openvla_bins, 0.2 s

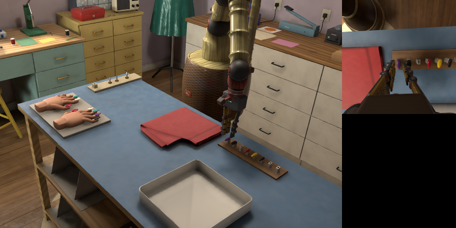R 247 74 1501, -6 87 48, 66 40 -64, 24. Camera 1661, 3 -87 -49

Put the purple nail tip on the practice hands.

128 130 129 128 129 126 46
